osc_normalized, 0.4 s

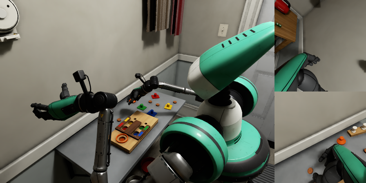R 604 -102 135, 24 66 -71, 79 -55 -25, 20, tips 15 22 124, 15 71 125, 6 43 74, -10 40 66, -21 39 59. L 493 396 456, 99 -14 -4, -12 -93 35, 96, tips 15 12 123, 21 -106 124, 4 -106 125, -13 -107 122, -28 -104 102. Base. Camera -78 595 771, 57 -65 -50, -76 -65 -1

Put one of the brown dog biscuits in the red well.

[0.105, 0.165, -0.301, -0.424, 0.087, -0.075, 0.52, 0.001, 0.004, 0.003, 0.005, -0.002, 0.004, 0.000, 0.000, 0.007, 0.000, 0.000, 0.000, -0.001, 0.000, 0.008, 0.000, 0.000, 0.000, 0.000, 0.000, 0.000, -1.00, 0.000, 0.000, 0.000, 0.000, 0.000, 0.000, 0.000, 0.000, 0.000, 0.000, 0.000, 0.000, 0.000, 0.000, 0.000, 0.000, 0.000, 0.000]
